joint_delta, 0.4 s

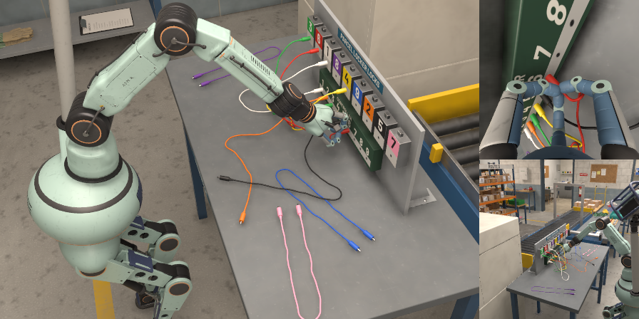R joints 16 31 97 87 16 89, 650 -133 915, 69 5 -72, -72 11 -68, 1, tips 0 -6 130, 9 3 134, -9 4 133. Torso joints 218. Base. Camera 72 -1322 2088, 16 70 -70, 96 -28 -6

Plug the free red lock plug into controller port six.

R495518466453498552499t500508495i482491485m517491486 B500500500
